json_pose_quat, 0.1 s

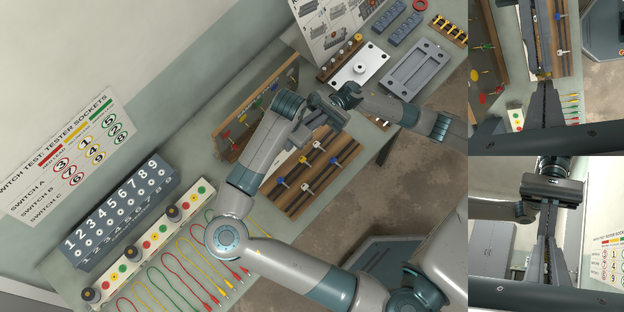R 569 32 342, 0 89 46, 100 0 0, 6. L 568 79 323, 0 0 -100, -100 0 0, 1. Base. Camera 185 508 1813, 30 -19 -94, -71 -70 -8
{"right": {"position": [0.569, 0.032, 0.342], "rotation": [0.604, -0.367, -0.365, -0.606], "gripper": 0.006}, "left": {"position": [0.568, 0.079, 0.323], "rotation": [0.000, 0.706, -0.708, 0.000], "gripper": 0.001}, "base": [0.000, 0.000, 0.000]}

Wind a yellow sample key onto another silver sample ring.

{"right": {"position": [0.568, 0.032, 0.342], "rotation": [0.604, -0.364, -0.365, -0.607], "gripper": 0.000}, "left": {"gripper": 0.000}}
